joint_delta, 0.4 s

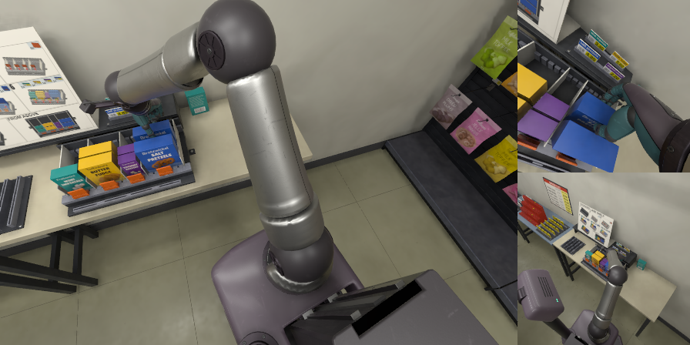R joints -1 38 28 89 -51 42 65, 605 180 112, -14 3 -99, 98 -17 -14, 36, tips 14 21 124, 24 72 125, 6 73 125, -10 43 56, -22 42 51. Torso joints 705. Base. Camera 2 123 695, 45 -24 -86, -47 -88 0

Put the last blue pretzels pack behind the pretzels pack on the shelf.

R500501500500500500500506t500497500i500503500m500503500r500499500l500500500 B500500500
